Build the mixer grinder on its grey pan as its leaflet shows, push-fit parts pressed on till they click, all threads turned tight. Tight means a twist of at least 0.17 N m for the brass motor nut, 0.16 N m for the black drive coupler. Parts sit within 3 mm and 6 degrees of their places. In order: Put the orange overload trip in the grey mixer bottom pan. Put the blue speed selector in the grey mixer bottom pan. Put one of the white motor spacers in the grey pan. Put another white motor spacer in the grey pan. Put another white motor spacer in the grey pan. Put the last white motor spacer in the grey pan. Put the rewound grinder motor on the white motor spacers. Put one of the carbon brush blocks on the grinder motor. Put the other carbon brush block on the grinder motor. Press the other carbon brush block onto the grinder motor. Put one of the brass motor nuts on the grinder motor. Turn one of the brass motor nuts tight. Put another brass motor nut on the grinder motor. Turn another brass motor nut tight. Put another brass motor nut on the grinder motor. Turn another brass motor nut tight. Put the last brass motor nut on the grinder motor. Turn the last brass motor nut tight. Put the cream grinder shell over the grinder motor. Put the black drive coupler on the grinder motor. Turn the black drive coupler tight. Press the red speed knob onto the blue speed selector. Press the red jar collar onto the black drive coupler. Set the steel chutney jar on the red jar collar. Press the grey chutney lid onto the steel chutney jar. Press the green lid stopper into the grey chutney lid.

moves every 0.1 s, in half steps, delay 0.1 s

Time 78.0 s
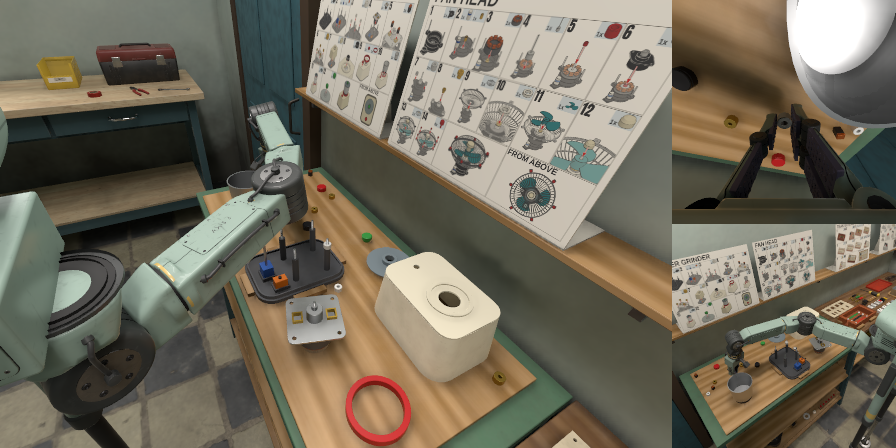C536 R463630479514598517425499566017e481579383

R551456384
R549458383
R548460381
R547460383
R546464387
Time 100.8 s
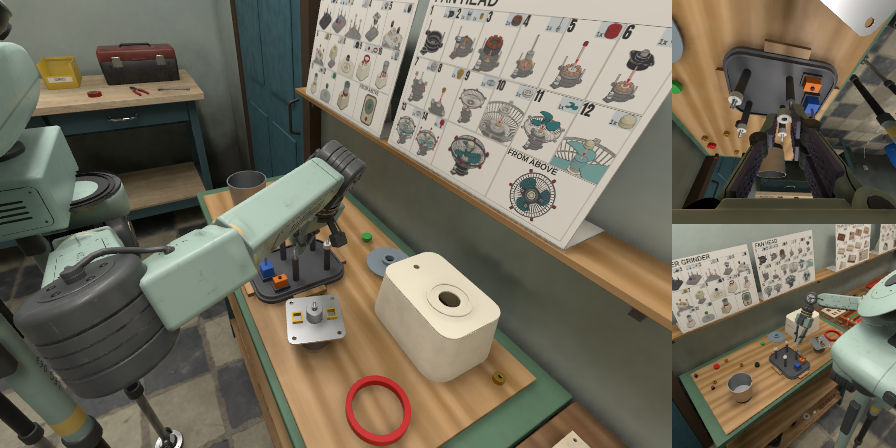C536 R481612396471589536422500437017e451564297

R495506503e506512500
R499506502
hold
hold
hold
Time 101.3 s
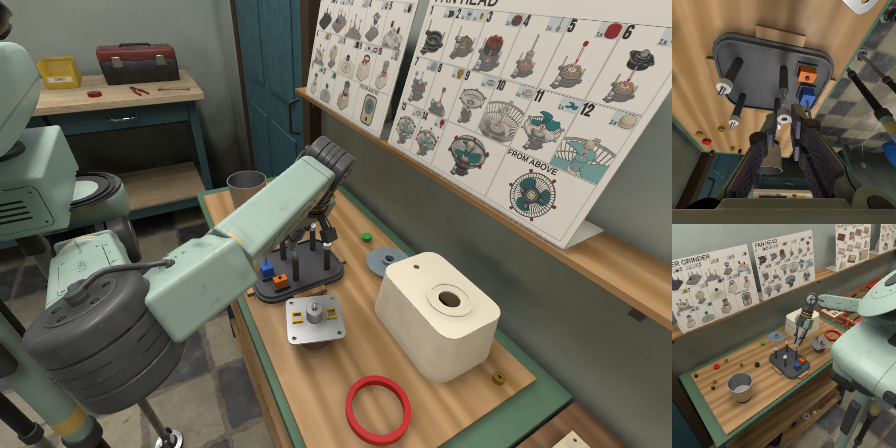C536 R479613397470588536423500437017e452565297

R503506497
R506510494
R506514495
R503514499
R500516500
R500518500
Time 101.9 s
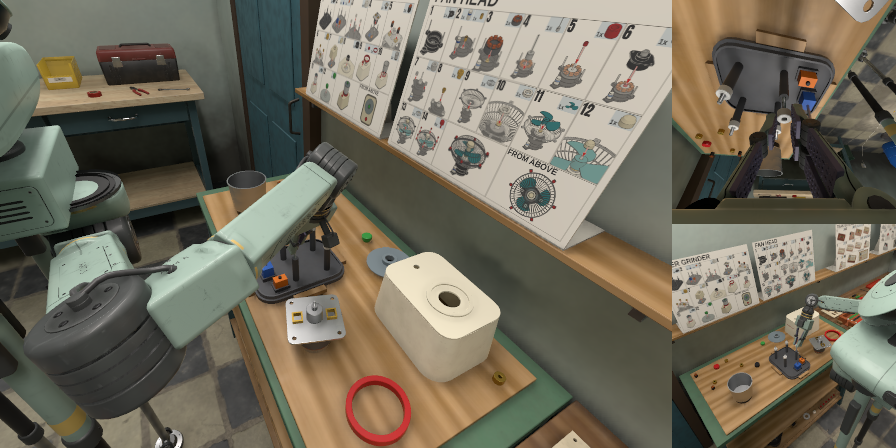C536 R480615396470588536423500437017e452566296

R500522500
R500524500
R500526500
R501524498
R501516498
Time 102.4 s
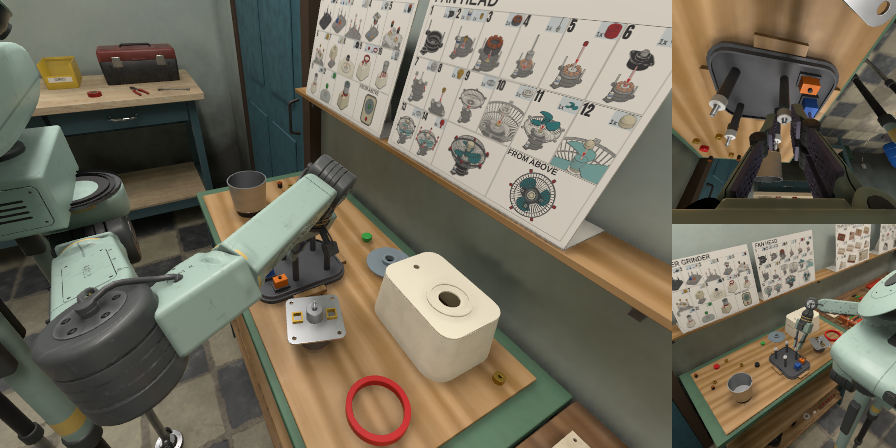C536 R480622396470588536423500437017e453569296

hold
hold
R501502498498500499527
hold
hold
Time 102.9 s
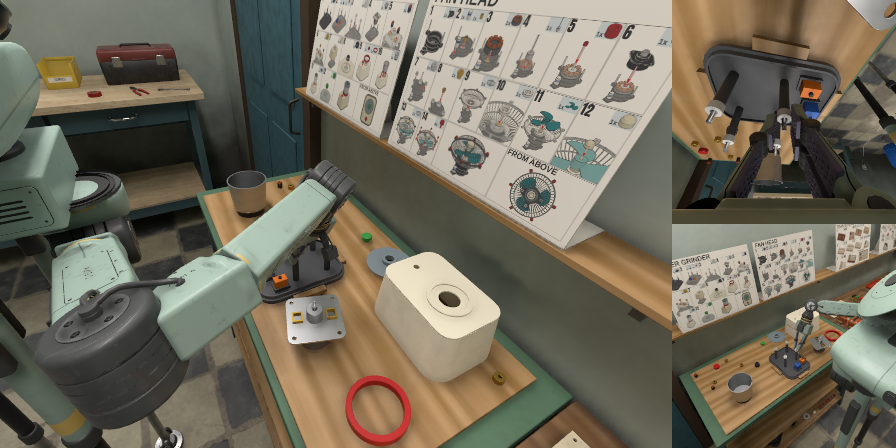C536 R480623396470588536423500437017e453569296

hold
hold
hold
R500498500
R500490500
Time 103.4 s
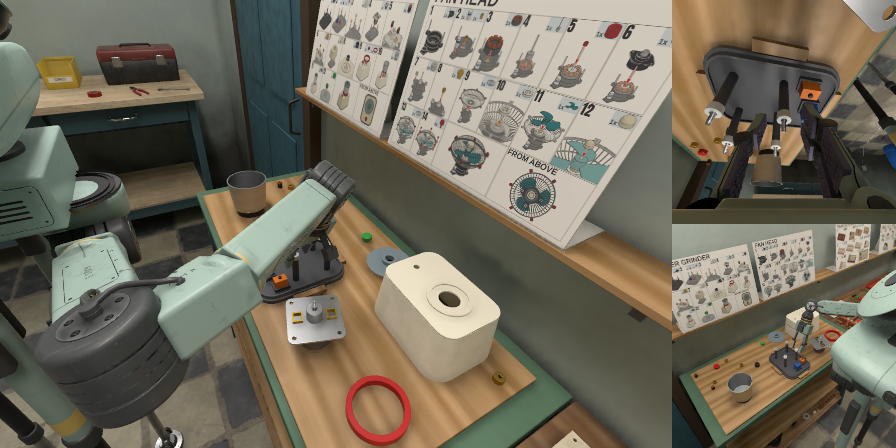C536 R480623396471589536423500437044e453569296

R501480496501496498500
R510474469498478485500
R519472439496456472500
R527470412491434462500
R531472401488424458500
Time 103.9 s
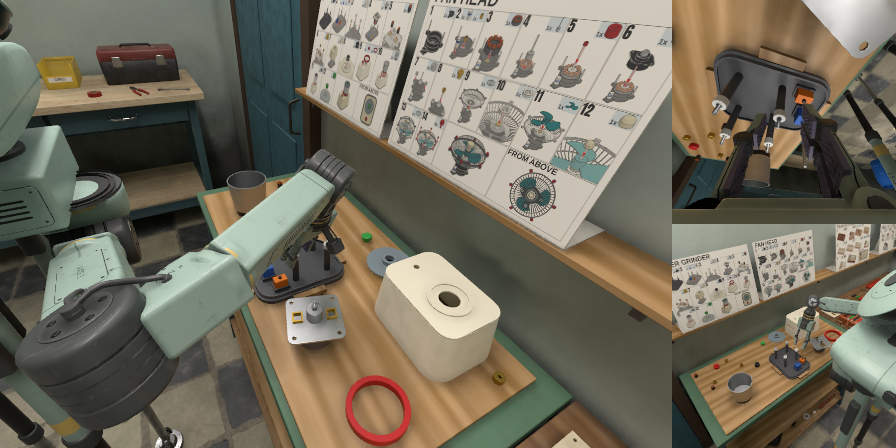C536 R483617387476593529439509421044e448568293

R533474393483418459500
R533480393480418464500
R531488401478424470500
R526496418479438479500e469498484
R515502450487462488500e473484492
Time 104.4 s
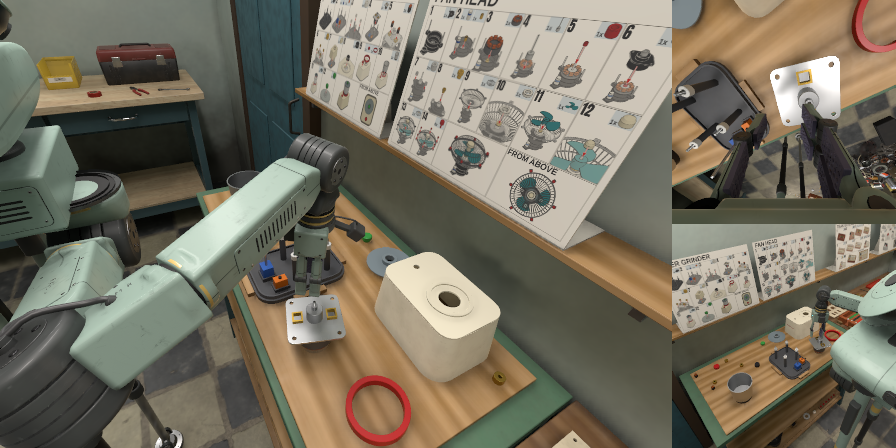C536 R491612363495600506501506400044e441570288

R506506481493484496500e484482497
R499506497e493486502
R500504500
hold
hold
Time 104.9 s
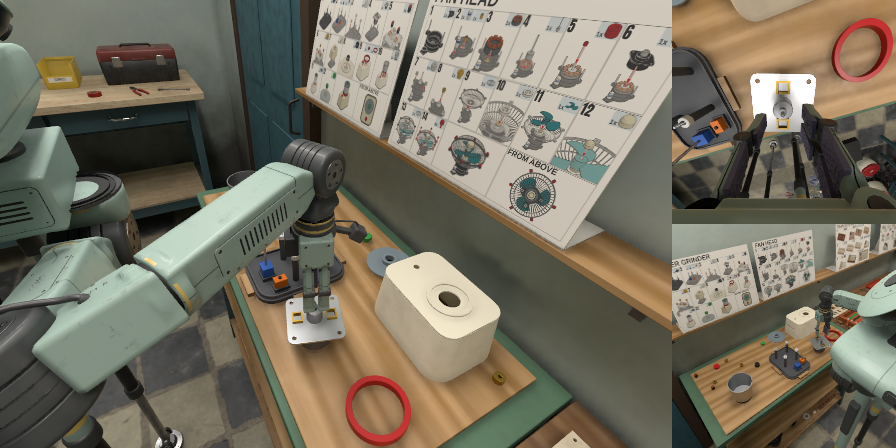C536 R493613357500600500518500402044e437567287

R499526502500502500500
R497552503
R497558501
R499548502
R500530500
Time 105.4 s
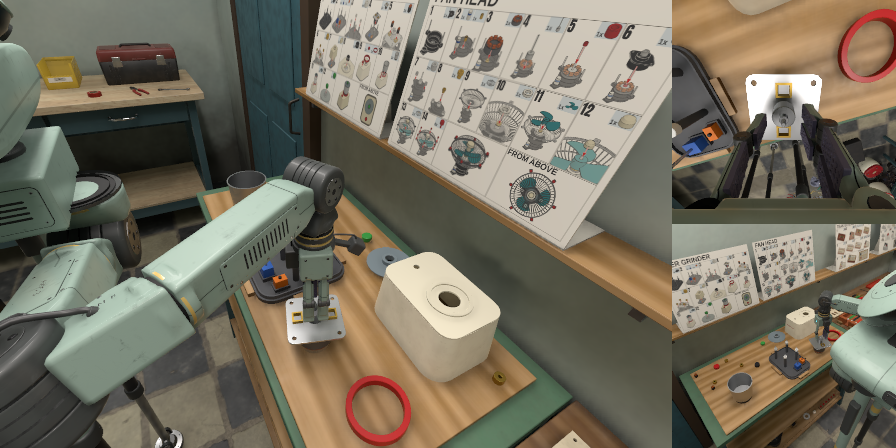C536 R492621357500600500518500402044e438570286

R500510500501500498500
hold
hold
R500500500500500500478
hold
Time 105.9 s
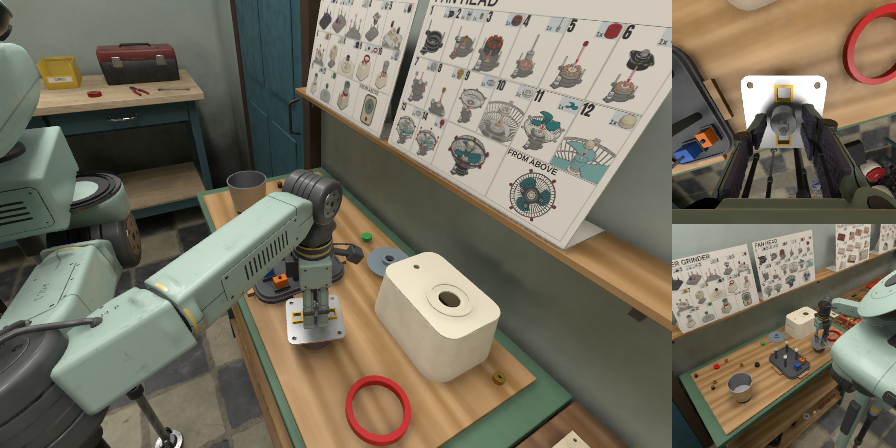C536 R492625357500600500518500402044e438572285

hold
hold
hold
hold
R500498500
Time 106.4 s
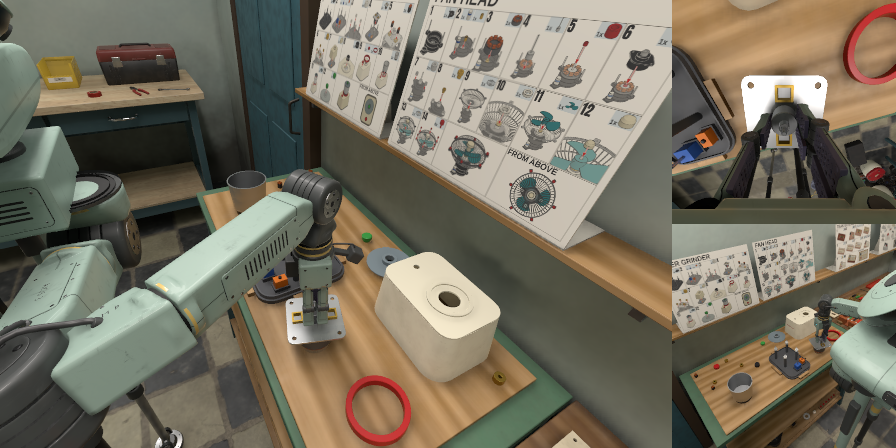C536 R492625357500600500518500402031e438572285

R500486500
R499468504500504500500
R499440531500522500500
R496418566499542497500
R496400593499558497500e548426555
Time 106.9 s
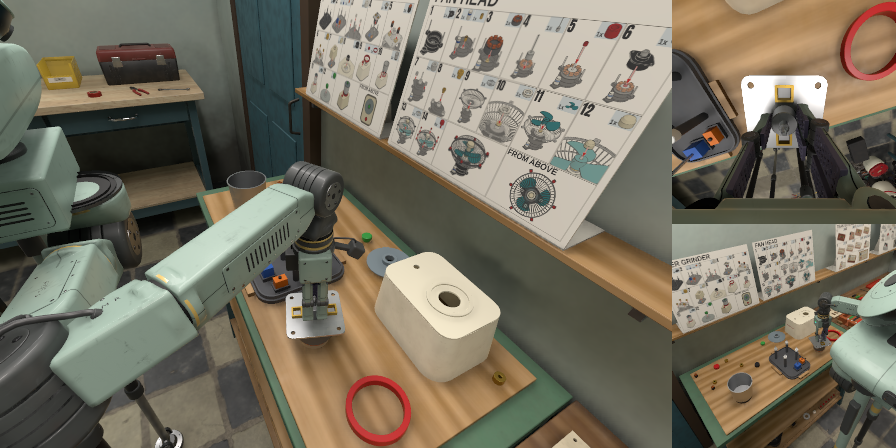C536 R492620359500600500511500401031e439568287

R493398605499570497500e561442565
R489408608501576498500e568462570
R486422613501580498500e570470576
R480434619501580498500e572474583
R473450621501578498500e571480589
